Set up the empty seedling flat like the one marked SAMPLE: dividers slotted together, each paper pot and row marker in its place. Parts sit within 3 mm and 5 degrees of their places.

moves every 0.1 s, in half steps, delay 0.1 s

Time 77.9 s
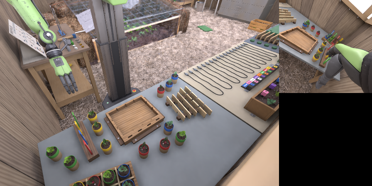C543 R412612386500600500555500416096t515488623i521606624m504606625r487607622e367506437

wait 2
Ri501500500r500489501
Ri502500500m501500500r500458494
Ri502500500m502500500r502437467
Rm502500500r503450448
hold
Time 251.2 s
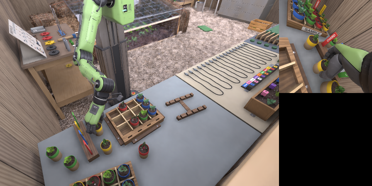C543 R444650347484598507460500408043t515518625i524576626m506576626r490541566e418602427

Rt500504499i500499499m500499499
Rt501509498i499498499m500498498r500500497
R500498500
R500494500500502500500i499496500m500496499r500500497
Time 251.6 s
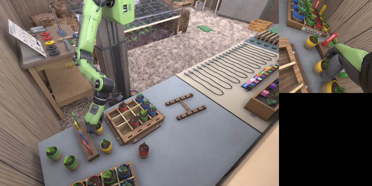C543 R444650347484598507460500408041t515518624i524574625m506574625r490541565e418602427

R500486500500504500500t500507499r500500497
R500478500500508500500
R500472500498510499500r500500497
R498458499500516500500
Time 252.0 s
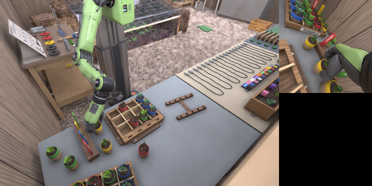C543 R444647347484598508457500410040t516519624i523574626m506574625r490541561e418601426

R502446501500518500500r500501497
R520450522500502500500
R541462550499482502500
R555466571501468503500r500501499
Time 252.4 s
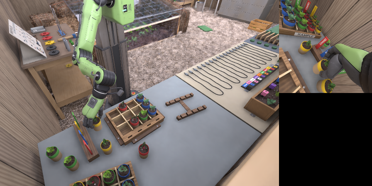C543 R446638348485599508450500414040t516519624i523574626m506574625r490541558e419599424

R562466579500460500500
R557478572500460500500
R546494559502464501500
R532508542503474499500
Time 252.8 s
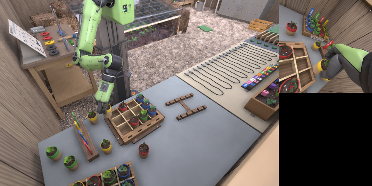C543 R457631364483598503475499403040t515519624i523574626m506574625r490542557e416604431

R520514527503482499500
R511512513
R504504505
hold
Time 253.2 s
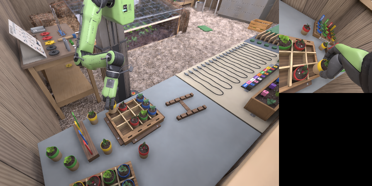C543 R462633370482598502489500401040t515519624i523574626m506574625r490542557e415607435

hold
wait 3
R502506501498502495500t499507499i500496499
R502516501496504491500
R499528502497498494500
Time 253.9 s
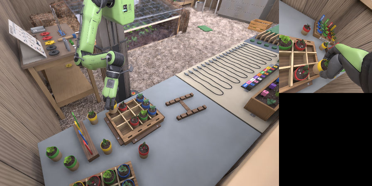C543 R462633370484599502488500401040t515519624i524574626m506574625r490542557e415607436

R500538500498490499500
R500542500502486501500
R502538501500488500500
R501532503500490500500
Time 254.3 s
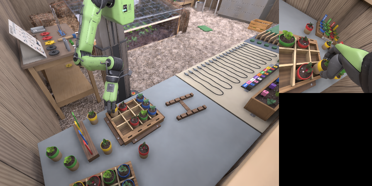C543 R462641370486599500493499400040t515519624i524574625m506574625r490542557e412608439

R500524500500492500500
R500518500500494500500
R500514500500496500500
hold
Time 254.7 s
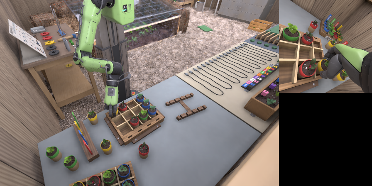C543 R462647370486599499499499400040t515519624i524574625m506574625r490542557e411609442

hold
hold
Rt500504500i500498500m500498500
R502498501t501500500i500499500m500499500
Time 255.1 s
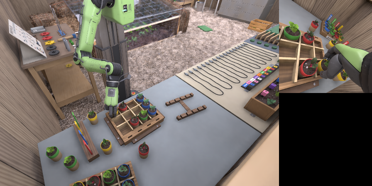C543 R462648370486599499500499400040t514519624i524574625m506574625r490542557e411609442

Rt500499500i500502500m500502500
R500496500t500497500i500503500m500503500
R500492500500502500500t500497500i500504500m500504500
R500486500500504500500t500492500i500508500m500508500r500499502
R500478500500506500500t500489500i500511500m500511500r500499505
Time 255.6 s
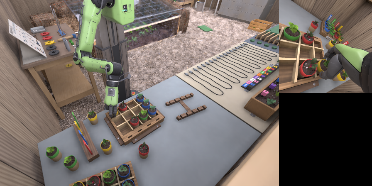C543 R462647370486599499499499400046t515516624i524577625m506577625r490542557e411609442

R500470500500510500500r500499505
R501456503501516498500r500499506
R498444499500518500500
R474450468501512512500r500499503
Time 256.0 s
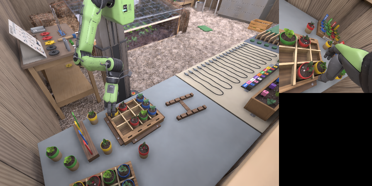C543 R462640370487599500492499400067t515506624i524588625m507588625r490541562e412608439

R446462432502506526500
R423466411504508530500r500500501
R412462402505512528500
R407462402505514525500
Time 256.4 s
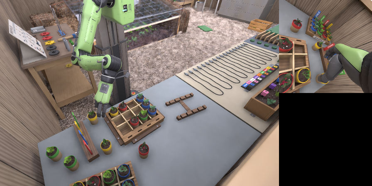C543 R452631358472596503484498401068t515505624i524588625m507588625r490540565e414602429

R404464405505514521500
R398470407506514514500
R395476407506514510500
R395482412504510505500
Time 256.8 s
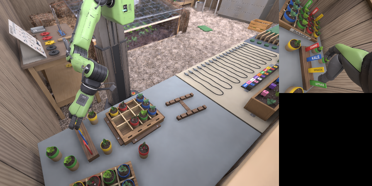C543 R431623338459590512473500404068t515505624i524588625m507588625r490540566e416590416

R400484421502508501500
R414488436496504498500
R431490451493502496500
R453494465
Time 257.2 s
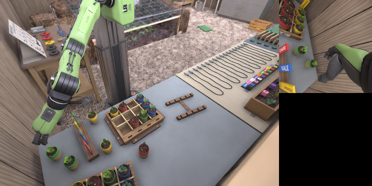C543 R409620321459590517467503406068t515505624i524588625m507588625r490540566e418578407

R469496477495500497500
R486498488
hold
hold
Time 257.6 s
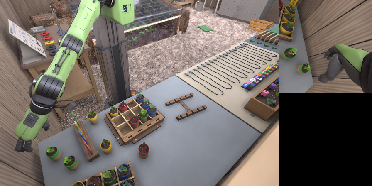C543 R402619315461591515466501406068t515505624i524588625m507588625r490540566e419573405

hold
R500504500
R500518500e499518502
R502534501e499536502
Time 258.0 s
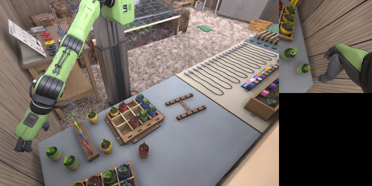C543 R402619315461591514466500406068t515505624i524588625m507588625r490540566e419574405

R502546501e499546502
R501552498e501546503
R500552500e502546501
R500544500e500544500
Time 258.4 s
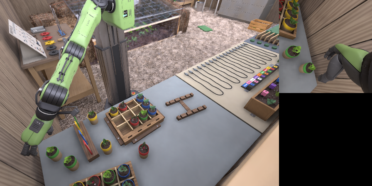C543 R402629315461591514466500406068t515505624i524588625m507588625r490540566e419583405

R500542500e499544502
R501534498e498542499
R501522498e498530499
R500506500e498512499
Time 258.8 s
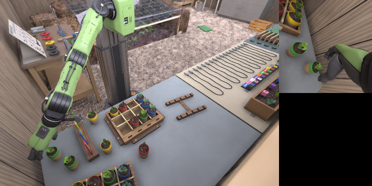C543 R402638315461591514466500406068t515505624i524588625m507588625r490540566e419593405

Re499500502
hold
hold
hold
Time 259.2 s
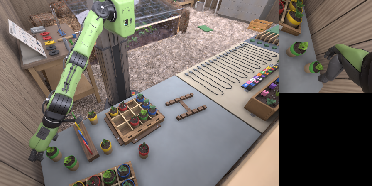C543 R402639315461591514466500406068t515505624i524588625m507588625r490540566e419594405

R501512503499498502500t500506500i500495500m500495500
R500524504
R500536504502496501500i500495500m500495500
R499542502502494501500t500504500
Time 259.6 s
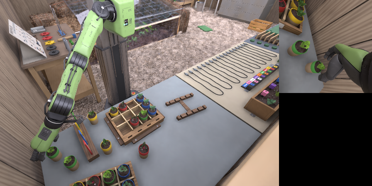C543 R402642316460591513467499406060t515509624i524584625m506585625r490540566e418595406

R500538500500494500500t501511499i499495499m500495499r500500498
R500528500t500503500i500498500m500498500r500500501
R502516501500498500500t500498500i500501500m500501500r500500501
Rm500502500r500500501
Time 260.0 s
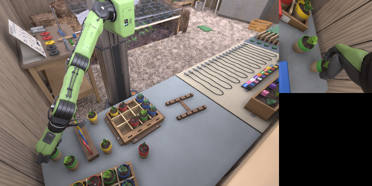C543 R401649316460591513470500404048t515517624i524580625m506580625r490540565e419597406

Rm500501500
hold
Rt500505500i500496500m500496500
Rt500506500i500495500m500495500
Ri500495500m500495500
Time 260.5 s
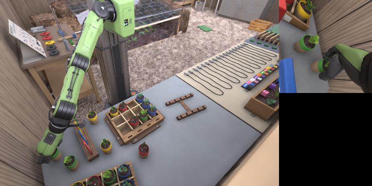C543 R402650316459591512471500404051t515514624i524580625m506580625r490540566e420598406

Rt500504500i500495500m500495500
Rt500503500i500495500m500495500
Rt500503500i500495500m500495500
Rt500502500i499500500m500499500
Rt501507499i499499499m500499499r500500498
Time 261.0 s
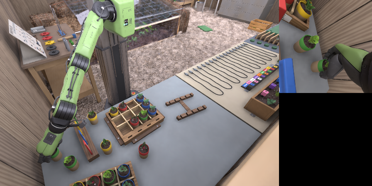C543 R402650316459591512471500404041t515518624i524574625m506574625r490540566e420598406

R500498500t501509499i500498500m500498499r500500497
R500494500i500496500m500496499r500500497
R500490500500502500500t500507499i500495500r500500497
R500482500500504500500m500495499r500500497
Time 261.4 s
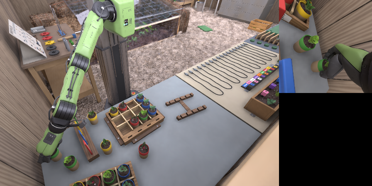C543 R402650316459590513471500404040t515520624i524575626m507575625r490540563e420597406

R500474500500504500500t500507499r500500497
R498462499500506500500r500500497
R500450500500506500500
R515440506500506500500t500508499r500501498
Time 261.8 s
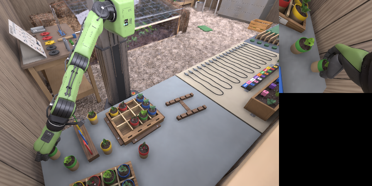C543 R401645316460591514468500405040t515519624i524574626m507574625r490540560e419596406

R535434512
R558422520
R575412529500496500500r500501499
R587414540500490500500
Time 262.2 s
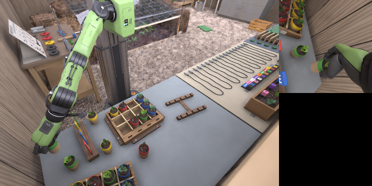C543 R408630318460591515465500406040t515519624i524574626m507574625r490541558e418594405

R597424548500484500500
R606446557501476503500
R612466562501468503500
R616486567502464501500
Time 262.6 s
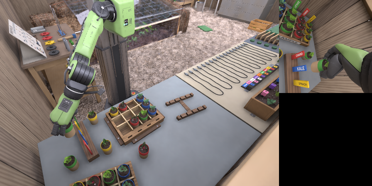C543 R429614327458590509477499403040t515519624i524574626m507574625r490542557e420597406

R614500571502460501500
R611514576502454501500
R609522579502452501500
R605526584503450499500
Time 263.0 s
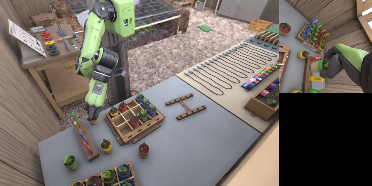C543 R453613342456590496507499400040t515519624i524574626m507574625r490542557e426607411

R600532588501450498500
R596538592499448497500
R589540596500450496500
R574544599502452496500
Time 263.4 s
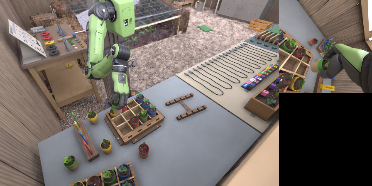C543 R474619360461590479543498410040t515519624i524574626m507574625r490542557e432620421

R559548598502458496500
R533546586503468499500
R512540570502478501500
R501530548504486502500
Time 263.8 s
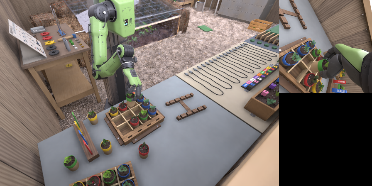C543 R486629380470590469568498427040t515519624i524574626m507574625r490542557e434632437

R497520530504492502500
R499512515502496501500
hold
hold
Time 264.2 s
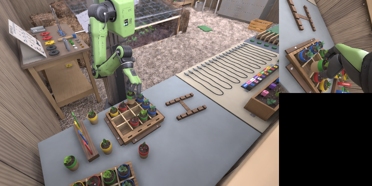C543 R486633387471590468574500432040t515519624i524574626m507574625r490542557e431635444

hold
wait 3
R500504500504506497500
R501512498506510494500
R501526498
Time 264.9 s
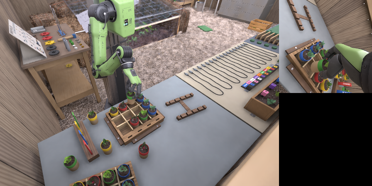C543 R486634387471591470573500431040t515519624i524574626m507574625r490542557e432635444

R500538500500496500500
R499540502
R499538502500494500500
R499532502
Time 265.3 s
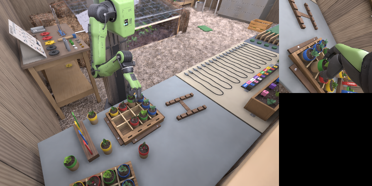C543 R486641387473592471572500431040t515519624i524574626m507574625r490542557e428636447

R500524500500496500500
R500518500
R502512501
R502506501
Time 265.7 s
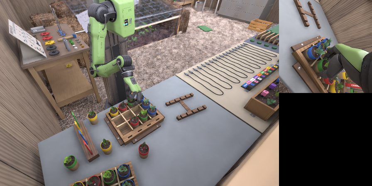C543 R486647387473592470574500433040t515519624i524574626m507574625r490542557e426637450

hold
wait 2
R500498500t500504500i500498500m500498500
R500496500t500501500i500499500m500499500
Rt500499500i500502500m500502500
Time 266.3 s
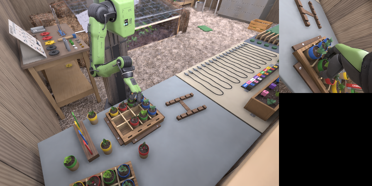C543 R486648387473592471574500433040t515519624i524574626m507574625r490542557e426637451

Rt500497500i500503500m500503500
R500494500t500496500i500504500m500504500
R500490500t500492500i500508500m500507500r500499502
R500482500500502500500t500489500i500511500m500511500r500499505
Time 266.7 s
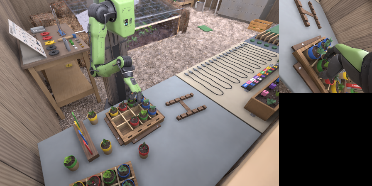C543 R486647387473592470574500433046t515516625i524577626m507577625r490542557e426637450

R499474502r500499505
R503462504500504500500t500495500r500499506
R502454501500506500500
R488456480499514502500r500500503
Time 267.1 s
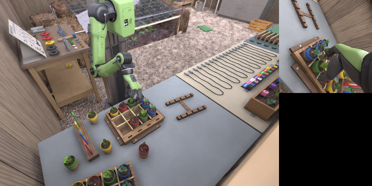C543 R486641388473592471573500432067t515505625i524588626m507588625r490541563e428637448

R469466452500524504500
R450472423501538507500r500500501
R436474404502548505500
R427474395501556503500
